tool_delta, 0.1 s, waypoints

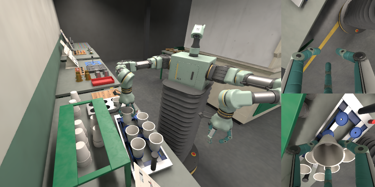R -72 505 643, 0 100 0, 87 0 50, 61, tips 0 -38 146, 34 19 146, -33 19 147. L 386 515 461, 0 100 0, -5 0 100, 48, tips 0 32 146, 27 -16 147, -28 -16 147. Base. Camera 708, 1 49 87, 100 -2 0

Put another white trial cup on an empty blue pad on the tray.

R500502548500500500485t500502500i498499500m502499500 L500499500500500500501t500500500i499499500m500500500 B501500500
